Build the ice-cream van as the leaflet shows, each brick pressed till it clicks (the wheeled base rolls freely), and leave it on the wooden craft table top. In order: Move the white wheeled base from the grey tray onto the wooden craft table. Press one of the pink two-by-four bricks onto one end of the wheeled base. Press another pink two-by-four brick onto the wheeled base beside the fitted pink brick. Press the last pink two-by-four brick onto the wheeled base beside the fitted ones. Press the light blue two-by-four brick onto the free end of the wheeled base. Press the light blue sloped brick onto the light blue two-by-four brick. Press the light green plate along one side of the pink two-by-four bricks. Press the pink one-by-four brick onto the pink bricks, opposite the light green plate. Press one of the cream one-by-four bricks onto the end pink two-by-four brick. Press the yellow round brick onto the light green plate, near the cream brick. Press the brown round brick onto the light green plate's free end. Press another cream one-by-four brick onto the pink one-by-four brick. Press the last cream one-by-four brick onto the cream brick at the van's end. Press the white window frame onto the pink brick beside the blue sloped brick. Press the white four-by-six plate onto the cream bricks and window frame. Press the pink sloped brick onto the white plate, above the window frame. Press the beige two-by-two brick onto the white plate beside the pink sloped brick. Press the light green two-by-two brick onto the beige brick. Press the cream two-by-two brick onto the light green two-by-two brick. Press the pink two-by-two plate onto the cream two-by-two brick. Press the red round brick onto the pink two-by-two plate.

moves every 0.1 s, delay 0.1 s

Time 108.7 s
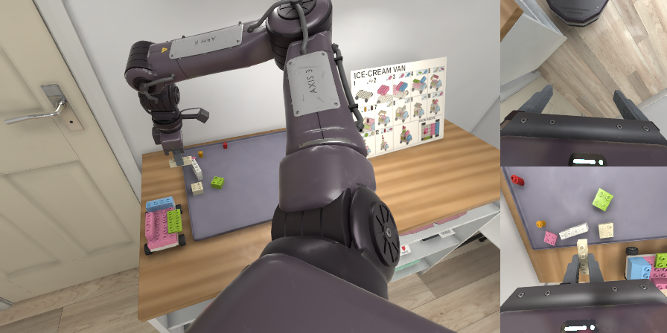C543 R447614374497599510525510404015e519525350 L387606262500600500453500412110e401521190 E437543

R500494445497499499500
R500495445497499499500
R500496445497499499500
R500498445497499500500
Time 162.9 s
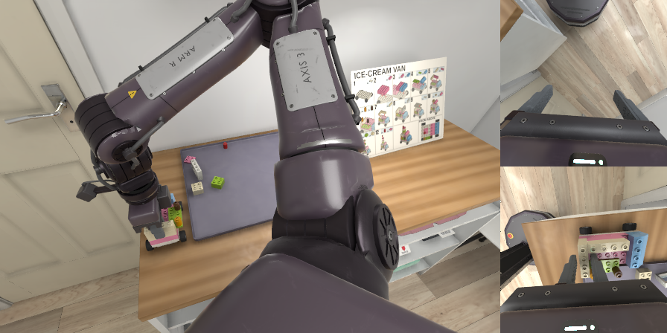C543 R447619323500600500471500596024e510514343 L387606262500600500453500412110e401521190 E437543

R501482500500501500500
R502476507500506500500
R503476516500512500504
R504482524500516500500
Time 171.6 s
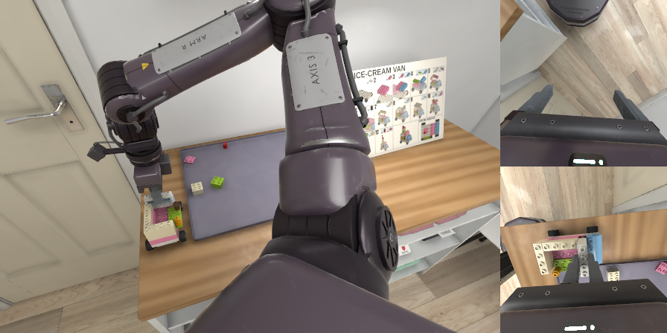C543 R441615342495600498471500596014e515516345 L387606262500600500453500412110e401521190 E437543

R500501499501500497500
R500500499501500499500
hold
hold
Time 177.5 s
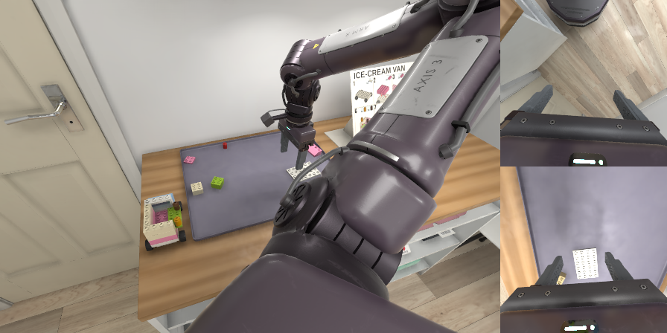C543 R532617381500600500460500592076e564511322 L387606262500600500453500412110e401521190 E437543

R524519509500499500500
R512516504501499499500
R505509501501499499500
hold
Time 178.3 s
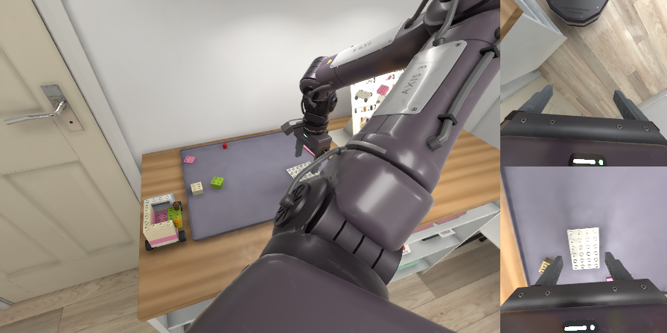C543 R543627386500600500458500591076e564514325 L387606262500600500453500412110e401521190 E437543

R500520500
R500514500
R500508498
R500504498
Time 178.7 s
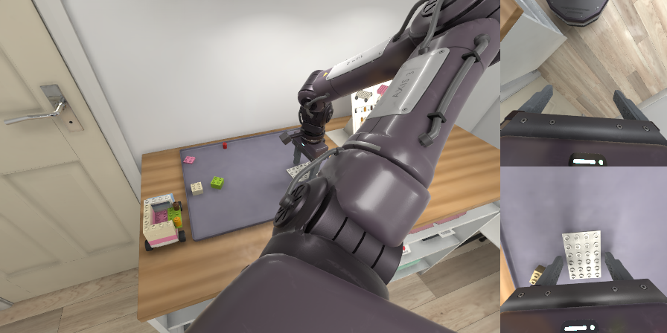C543 R543635386500600500458500591076e564518328 L387606262500600500453500412110e401521190 E437543

R500502499
R501501499
R501500499
hold
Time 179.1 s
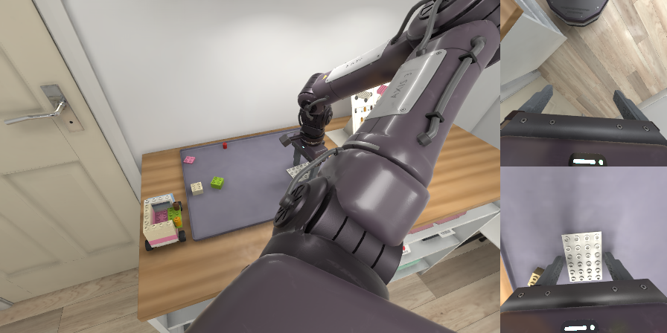C543 R543636386500600500458500591076e564519329 L387606262500600500453500412110e401521190 E437543

R500499499500500500460
R500499498500500500460
R500499498500500500460
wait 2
R501499499500500500460
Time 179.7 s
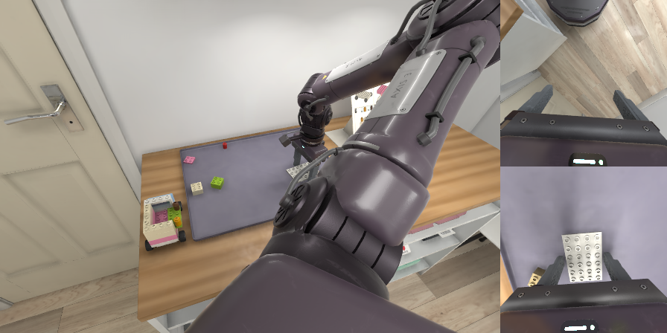C543 R543636386500600500458500591063e564519329 L387606262500600500453500412110e401521190 E437543

R500497499500501500490
R498490499500504500490
R494481498500508500490
R484474495500513500500
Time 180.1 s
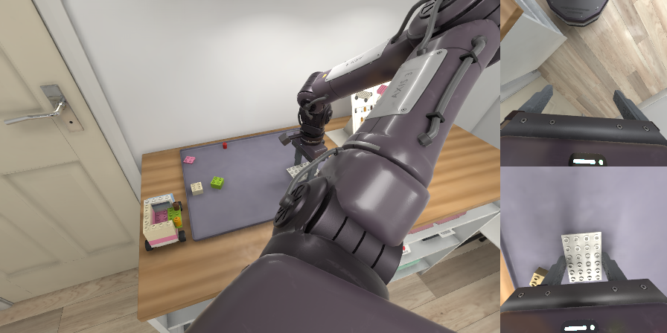C543 R543635386501600500460501592063e564518329 L387606262500600500453500412110e401521190 E437543

R473471492500517500500
R465473489500518500500
R460478487500518500500
R458482485500518501500
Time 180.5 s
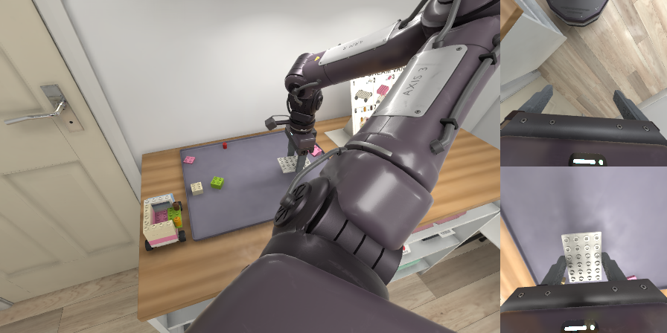C543 R532623384501600500483500599063e564516326 L387606262500600500453500412110e401521190 E437543

R458485484500518501500
R458487483500518500500
R458489481500518500500
R458490479500518500500e488508516
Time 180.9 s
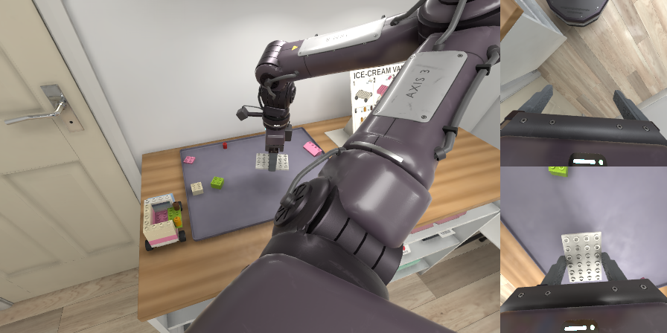C543 R513616377500600500511500599063e563518329 L387606262500600500453500412110e401521190 E437543

R458491478500518500500e481502516
R459492477500519500500e478497514
R459493475500519501500e475493512
R460493474500518501500e474494511
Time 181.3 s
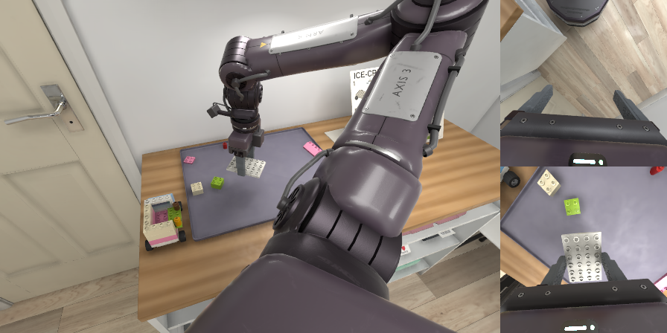C543 R494613368501600500538500592063e556519335 L387606262500600500453500412110e401521190 E437543

R461494473500518501500e473499513
R461495472500518501500e472501514
R462495472500519501500e468497511
R462496470500519501500
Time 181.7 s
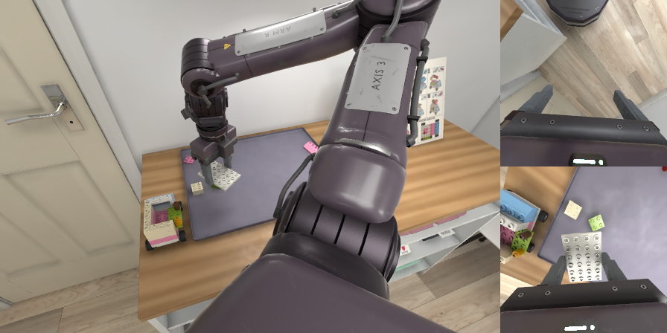C543 R474611355501600500565500576063e541517342 L387606262500600500453500412110e401521190 E437543

R463496468500518501500
R464497467499518500500
R465498467499518500500e462494501
R467500467500518501500e464497500
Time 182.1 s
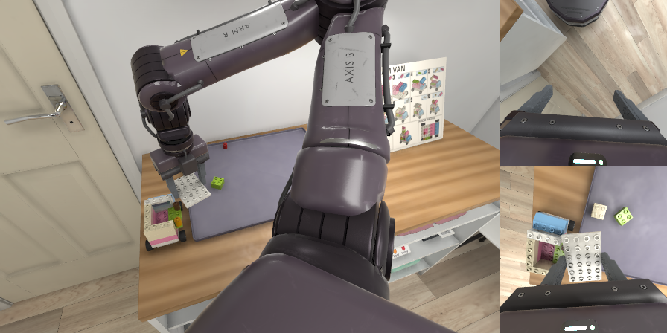C543 R459610344501600500582499557063e529513343 L387606262500600500453500412110e401521190 E437543

R472502469500518501500
R479503476500516501500
R487504484500512500500
R494503492500506500500
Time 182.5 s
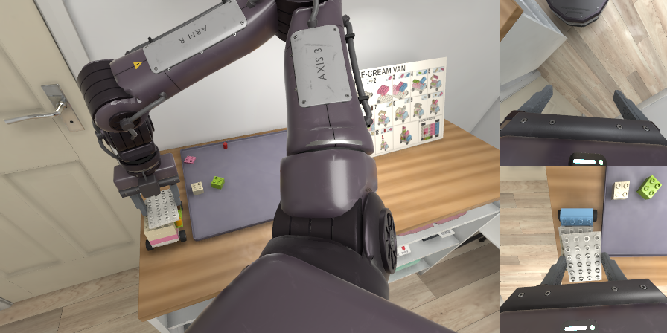C543 R447611331500600500594500534063e516512342 L387606262500600500453500412110e402521190 E437543

R499501497500502501500
hold
hold
hold
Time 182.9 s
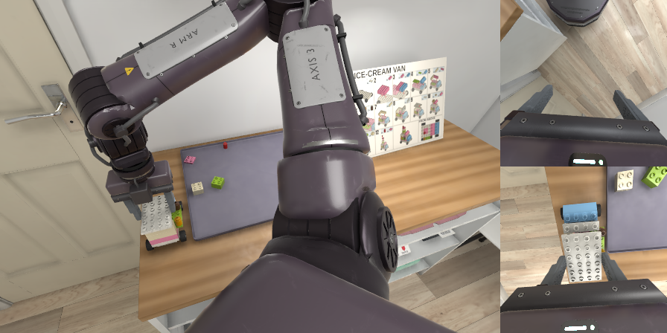C543 R445612329500600500596500529063e513512342 L387606262500600500453500412110e401521190 E437543

hold
R498500506
R497501511
R498502508
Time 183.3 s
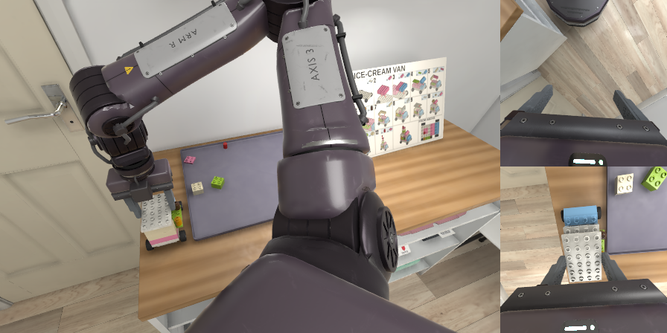C543 R444612331500600500596500529063e513512342 L387606262500600500453500412110e401521190 E437543

R500502502
R501501499
R501501498
R501502498
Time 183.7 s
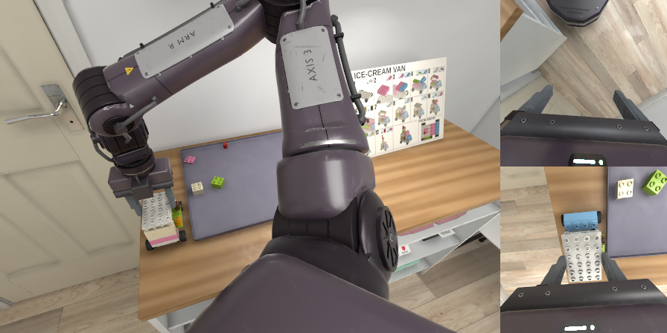C543 R444613333500600500596500529063e513512342 L387606262500600500453500412110e401521190 E437543

R500502499
R500502499
R501502499
hold
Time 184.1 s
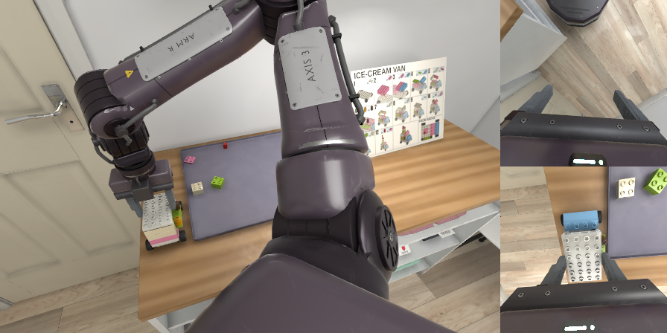C543 R444614333500600500596500529063e512513342 L387606262500600500453500412110e401521190 E437543

hold
hold
hold
R501501499500500499510
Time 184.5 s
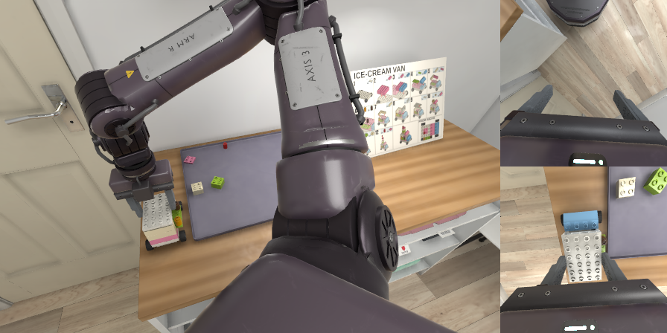C543 R444614333500600500596501529063e512513343 L387606262500600500453500412110e401521191 E437543

hold
hold
hold
hold
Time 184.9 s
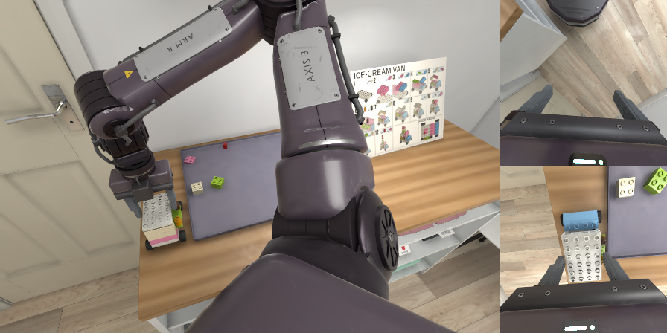C543 R444614333500600499596500529073e512513342 L387606262500600500453500412110e401521190 E437543

hold
R501495499
R501488499
R498487498
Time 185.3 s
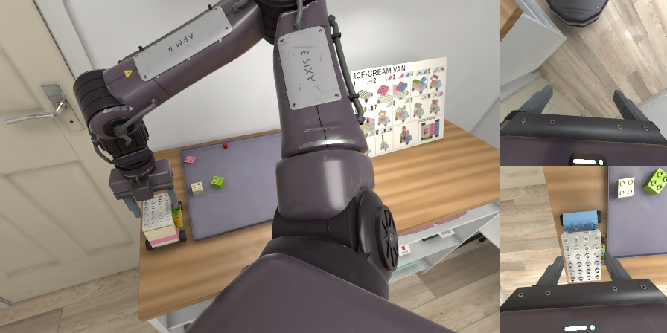C543 R444613333501600500596500529073e512513342 L387606262500600500453500412110e401521190 E437543

R494493496e494502501
R494498496e492505503
hold
R500499499
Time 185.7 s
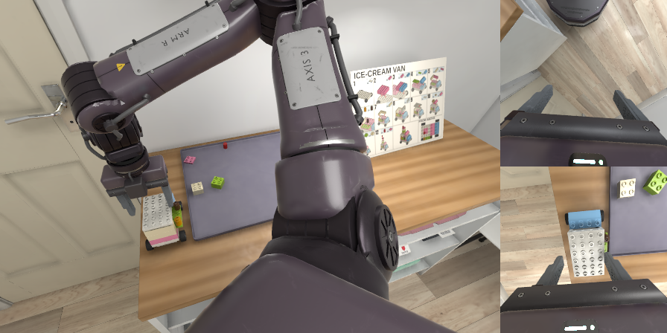C543 R442611332500600500596500529073e511513342 L387606262500600500453500412110e401521190 E437543

hold
R501499499500500501460
R501499499500500501460
R501499499500500500460
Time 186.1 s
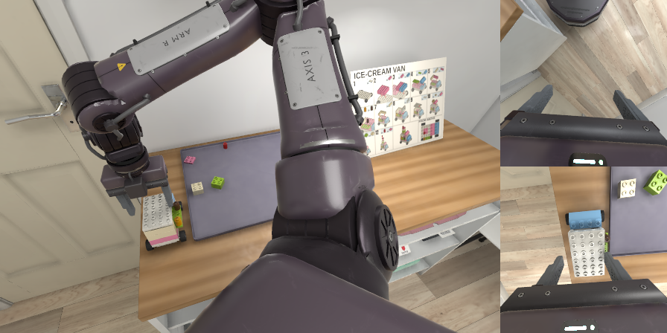C543 R442611332500600499596500529073e511513343 L387606262500600500453500412110e401521190 E437543

hold
R500499499500500500460
R500499499500500500466
hold
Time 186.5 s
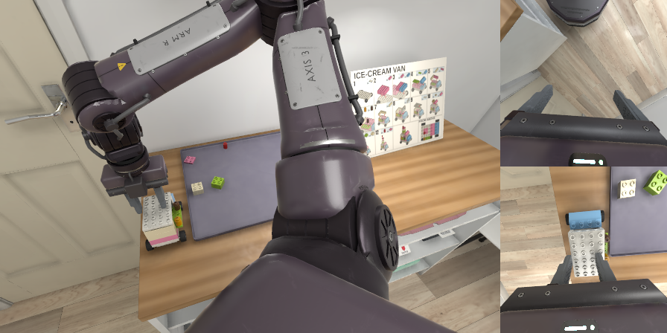C543 R442611332500600499596500529033e511513343 L387606262500600500453500412110e401521190 E437543

hold
hold
hold
R501501498
R501503499
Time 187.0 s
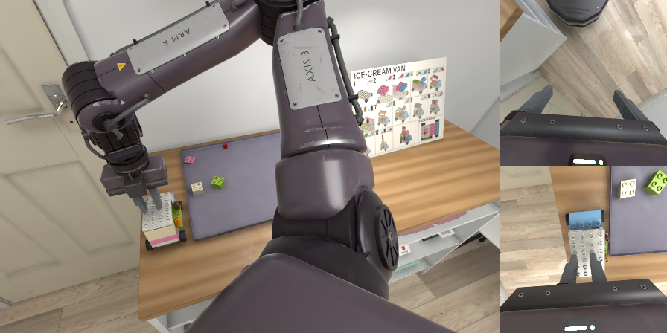C543 R442611332500600499596500529022e511513342 L387606262500600500453500412110e401521190 E437543

R501503499
R501503499
R501504499
R501508498
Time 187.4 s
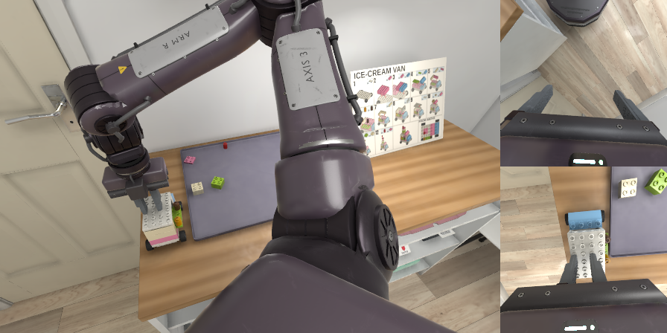C543 R442612332500600499596500529022e511513343 L387606262500600500453500412110e401521190 E437543

R502512498
R502516498
R502518499
R502516500500500499500
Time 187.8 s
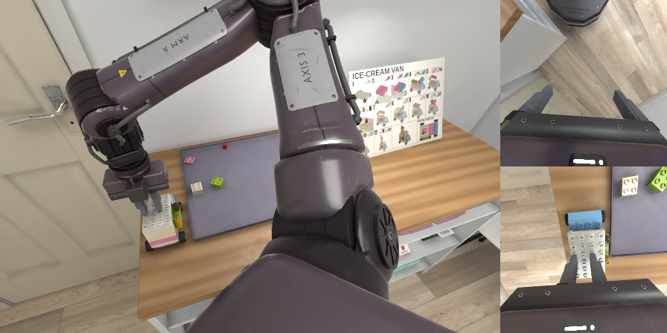C543 R441613332499600500596501529022e509514344 L387606263500600500453500412110e400521192 E437543

R502511501
R501502502
R500496502
R501492500
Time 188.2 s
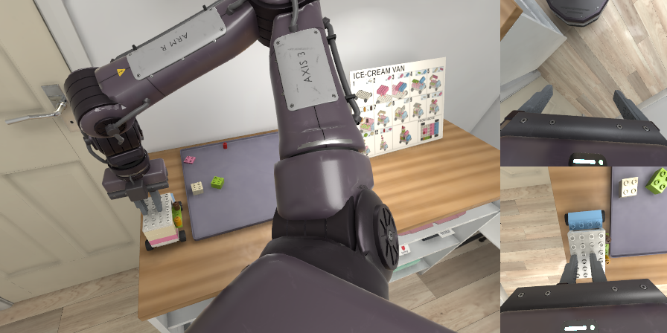C543 R441613332500600500596500529021e510513343 L387607262500600500453500412110e401521191 E437543

R502491498
R502494497
hold
hold
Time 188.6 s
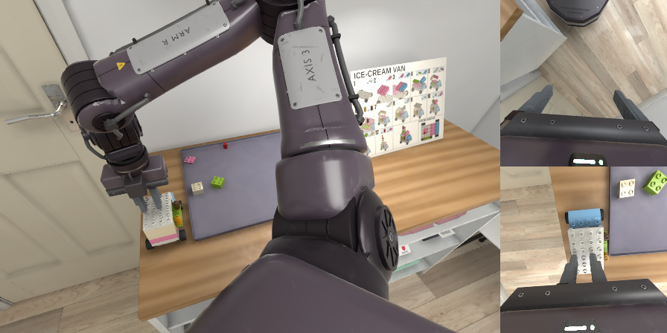C543 R442610332500600500596500529022e511512342 L387606262500600500453500412110e401521190 E437543

hold
hold
R507494503500496500500
R514490509500492500540
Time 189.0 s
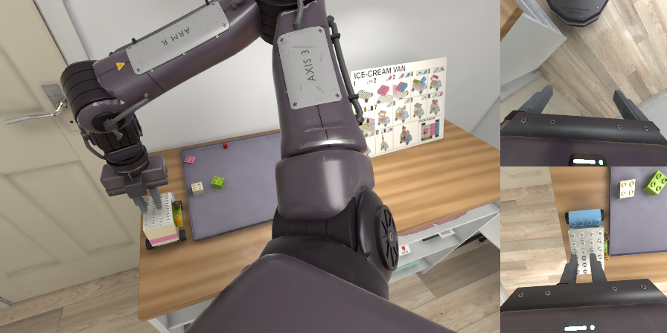C543 R442610332500600500596500530022e511512342 L387606262500600500453500412110e402521190 E437543

R525491517500488500540
R535493524500484500540
R541496529500483500540
R542498530501483500540e540506499
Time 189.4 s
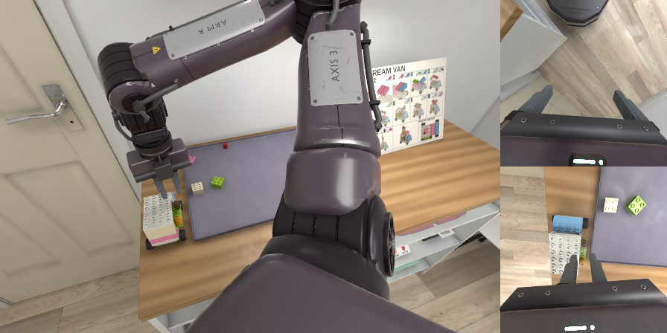C543 R457607343500600499586500551029e529515344 L387606262500600500453500412110e401521190 E437543

R543499530501482500540e536499492
R543499529500482500533e533496488
R543500529500482499500e531499488
R544500530501483499500e527501488
